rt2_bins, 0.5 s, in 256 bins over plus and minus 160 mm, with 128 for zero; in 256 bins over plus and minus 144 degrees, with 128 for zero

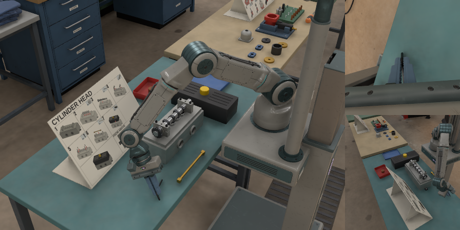R 292 497 29, -51 11 -85, 80 43 -42, 4. Camera -289 1296 1144, 43 -66 -61, -84 -54 0

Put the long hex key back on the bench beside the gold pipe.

0 128 128 131 128 128 128 255
